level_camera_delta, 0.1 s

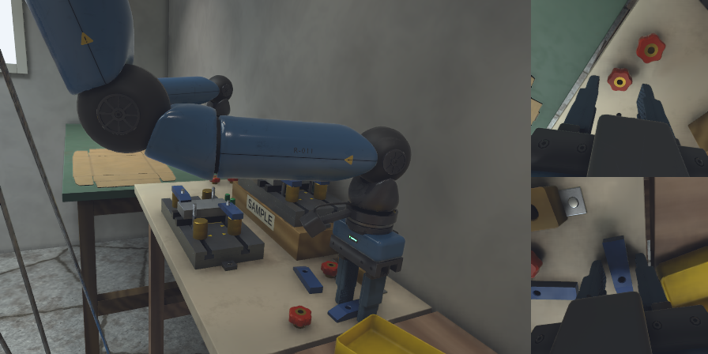R 159 318 492, 0 100 0, 48 0 -88, 38. L -124 284 1080, 0 100 0, 78 1 -62, 48. Base. Camera 1046, 2 27 96, 100 -8 0

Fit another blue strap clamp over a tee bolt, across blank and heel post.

R500500500500500500462 L500500500 B500500500
